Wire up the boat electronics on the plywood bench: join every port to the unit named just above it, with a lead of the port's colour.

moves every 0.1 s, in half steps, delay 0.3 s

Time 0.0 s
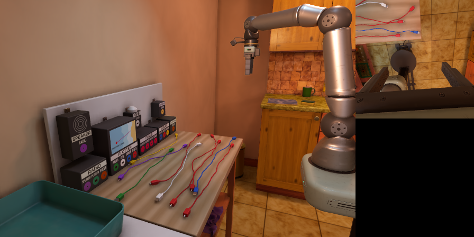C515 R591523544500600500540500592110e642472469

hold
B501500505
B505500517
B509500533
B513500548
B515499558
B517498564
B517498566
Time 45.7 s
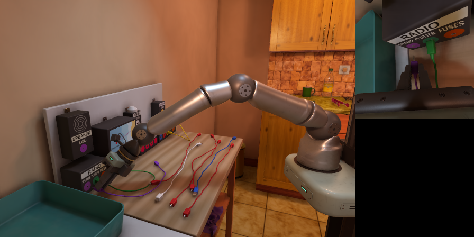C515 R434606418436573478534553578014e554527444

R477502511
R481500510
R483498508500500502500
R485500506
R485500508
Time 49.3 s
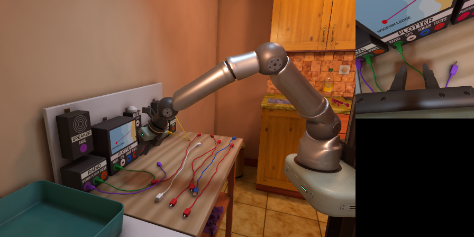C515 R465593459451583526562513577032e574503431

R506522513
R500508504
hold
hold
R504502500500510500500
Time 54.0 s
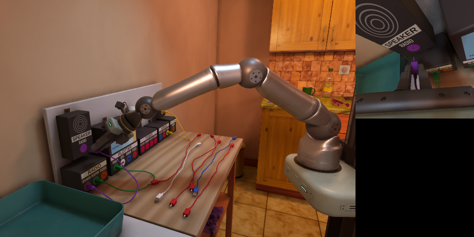C515 R429577431421561493534553578014e561515441

R479500511
R483500508
R483500508
R483500508
R485502508500500502500
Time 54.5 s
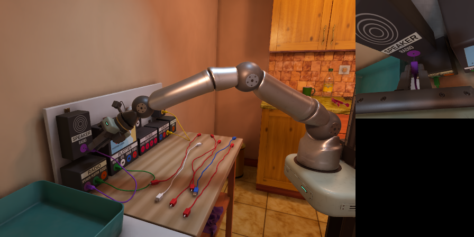C515 R425577433421561493534553578014e559518442

R483502510
R481502510500502502500
R481504510
R483504510502502504500
hold
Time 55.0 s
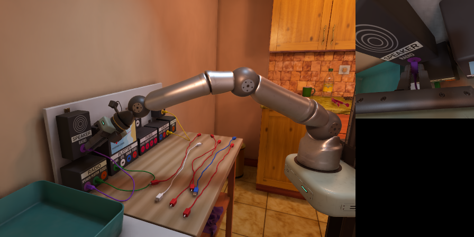C515 R422577434421561493534553578014e556522444

hold
R494502503
R502500498
R504500498
hold
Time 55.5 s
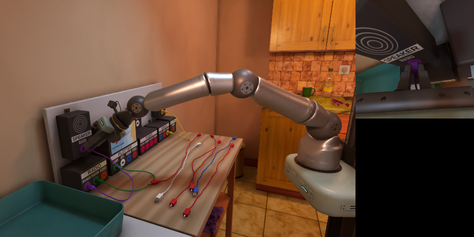C515 R421577435421561493534553578014e556524444

hold
R502500500500500500512
hold
hold
hold
R502498502
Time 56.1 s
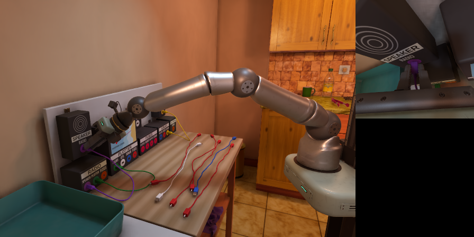C515 R421577435420560494534553578014e556523443

R511486507
R524472513500502496500
R547458523499506490500
R571452534498508484505
R592454543498510480500
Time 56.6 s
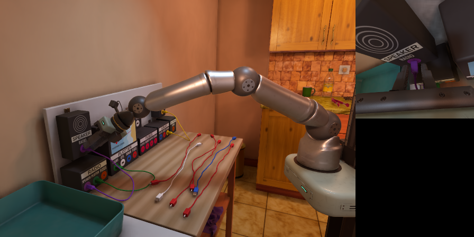C515 R422576435420560494534553578026e557520443

R601466552497514478500
R603480556495518476500
R604488560495518476500
R603496566495520476500
R599502569493524477500
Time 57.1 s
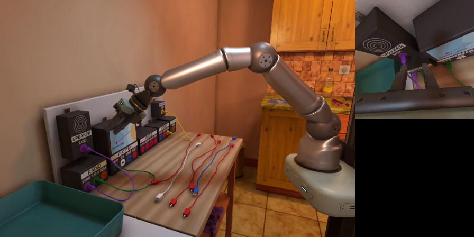C515 R443564445429570499548549573031e572500444

R595508571493526477500
R594512575495528478500
R590514580496530480500
R586518582494532481500
R585522585496534482500
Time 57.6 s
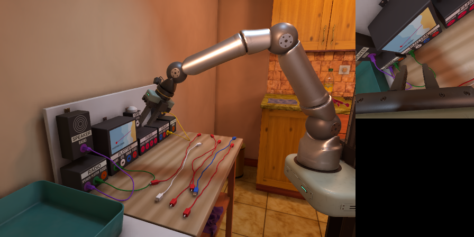C515 R470563463446584507571540558031e588487447

R581522585496534484500
R577524588498536486500
R575528592500538486500
R571530592500538486500
R568530595503536488500
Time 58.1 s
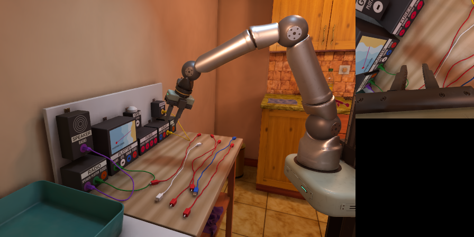C515 R494568486464592517590529531031e596481451

R564532597507536487500
R560534598507538487500
R556538600509536487500e450530504
R550540603510534487500
R545540603510534487500
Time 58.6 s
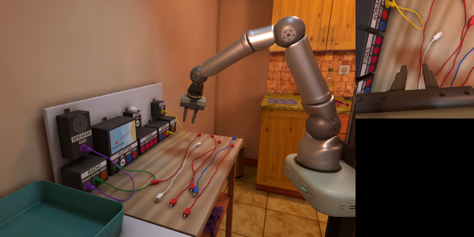C515 R514576512484595528598518497031e594482453

R539542606510532487500
R531548607510530487500
R523550606512528486500
R514552601510524487500
R502552588509520487500
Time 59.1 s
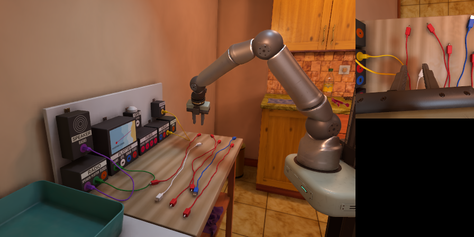C515 R528587541507592538594507465031e577493458

R497544561507512491500
R494532533504506498500
R495516513502502500500
hold
hold
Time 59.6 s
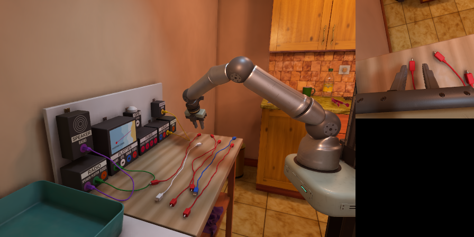C515 R531601566527587542585500447031e560514471

hold
R500518500500504500500
R500536498500508500500
R498540498500506500500
R500534498
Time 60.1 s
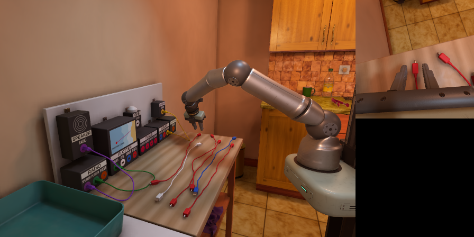C515 R530603568527587542584500446031e559517473

R500520500
hold
hold
R498500498500500500469
hold
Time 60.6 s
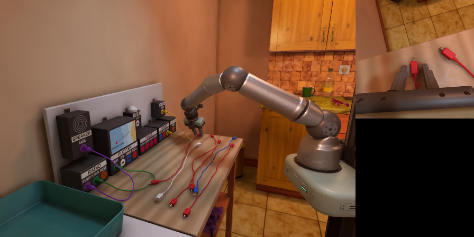C515 R530612567529586541582500443031e556522474

R500500500
hold
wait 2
R497482494500498500500
R493460489500494500500
R489434477500482500500
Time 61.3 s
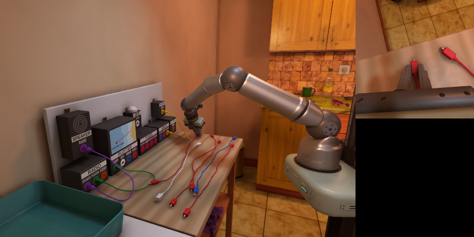C515 R530612567529586541582500443014e556522474

R488414465500470500500
R486404449500460500500
R481408440500454500500
R474420431500450498500
R467434423500448498500
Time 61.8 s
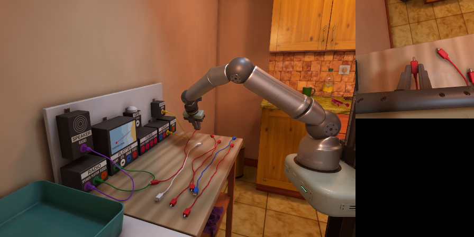C515 R528598562523587545589500454014e562511468

R458454418500448500500
R452472417500446500500
R444488418500446500500
R438502419498446500500
R432518423498444500500
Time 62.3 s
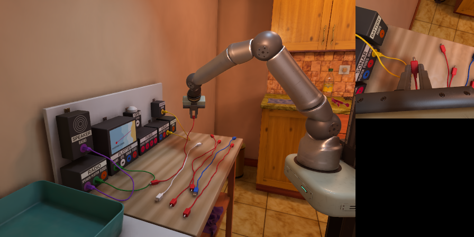C515 R520578542499586550600500501014e580492455

R429528432500444500500
R426540438500446500500
R425550443498448500500
R422558451498448502500
R423566459500450502500
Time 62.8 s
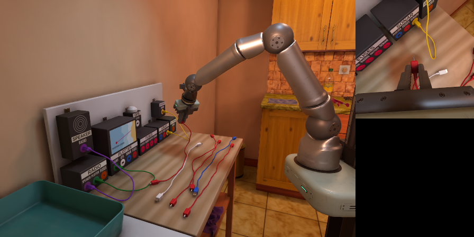C515 R502580521474587543585499553014e586487454

R426574473500456500500
R434576486498464500500
R451562498498476502500
R470540504500488502500
R486520504
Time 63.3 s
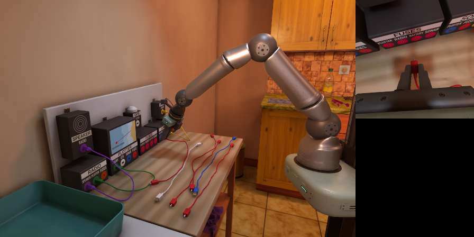C515 R481597508458587526551499586014e575495465

hold
R502500500498500500500
R502500500
hold
hold
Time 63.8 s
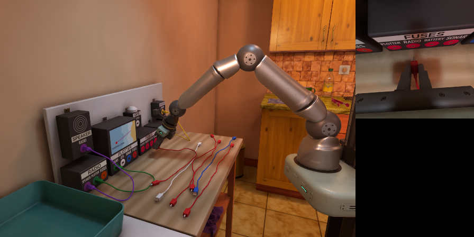C515 R473607508454586521540500591014e569503472

hold
R489500505
R479500509
R479500511
R483500508
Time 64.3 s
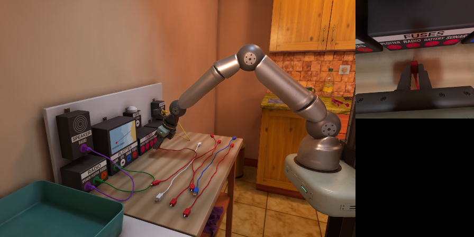C515 R473607508454586520540500592014e569502473

R483500508
R483500506
R485500506
R483500506502500502500
R479502509502500504500
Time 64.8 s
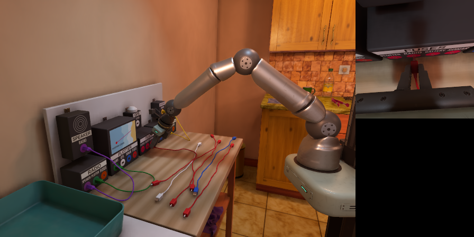C515 R467607510454587520540500591014e567506474

R479502509
R485502508
hold
hold
R494502503
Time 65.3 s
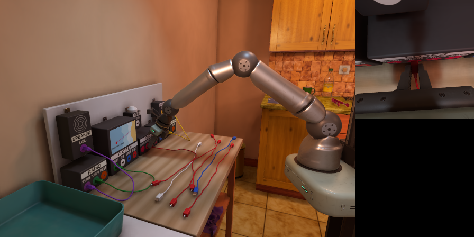C515 R465607511454587520540500592014e565509475

R502500498
R504500498
R502500498500500502500
hold
hold
R502500498500500500512
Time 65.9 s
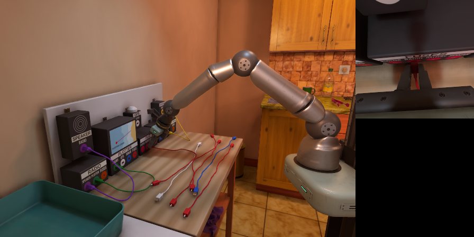C515 R465607511453586521540500592014e565508474

hold
hold
hold
R504490498
R507474493500498500500
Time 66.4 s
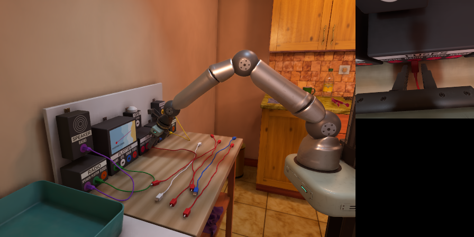C515 R466607511452585521540500592026e566507474

R513458472500490498500
R517448442500478498500
R520448413500468500505
R522462397500462500500
R521478389500456498500
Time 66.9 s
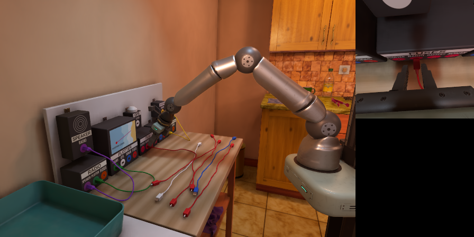C515 R467602508452586519537500593026e569503474

R519488387500452498500
R517496387500452498500
R517502385500452498500
R517508385498452498500
R517514385498454500500
